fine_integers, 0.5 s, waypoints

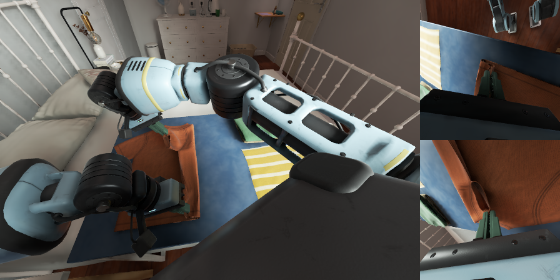R 608 -86 861, -4 -44 -90, 38 82 -42, 3. L 333 -38 834, -19 -42 -89, 36 81 -46, 4. Base. Head -31 49. Camera 204 -41 1233, 56 -34 -75, -52 -85 0
60813,-8555,86142,6042,29516,-6922,301,33337,-3776,83401,-6169,-28896,6982,390,0,0,0,-5491,8496

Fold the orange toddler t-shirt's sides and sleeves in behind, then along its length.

61476,-7053,82628,5957,29458,-7728,209,33635,-3178,82238,-6075,-28472,7919,0,3,9,0,-5470,8490
